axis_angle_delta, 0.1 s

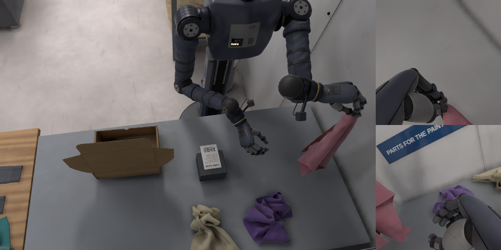R 527 37 167, 33 81 -48, 93 -37 2, 20, tips 15 30 123, 21 65 125, 4 67 125, -13 68 122, -28 70 109. L 593 216 497, 27 72 -64, -23 -60 -77, 0, tips 16 -40 125, 23 -52 126, 4 -49 125, -12 -47 122, -27 -49 109. Base. Camera 956 -385 1196, -48 10 -87, 15 99 3

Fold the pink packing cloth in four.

right position: 1.0 2.8 -0.5; rotation: 0.26 0.09 -0.96 4.7; gripper: 2.6; thumb: -0.1 -0.4 0.1; index: 0.0 0.3 0.0; middle: 0.0 0.1 0.1; ring: 0.0 0.0 0.0; little: 0.0 0.0 0.0
left position: 0.0 0.0 0.0; thumb: 0.4 -3.6 -1.9; index: -0.4 2.2 -1.0; middle: 0.1 0.8 -0.4; ring: 0.0 -0.1 0.0; little: 0.0 0.0 0.0
base: 0.0 0.0 0.0
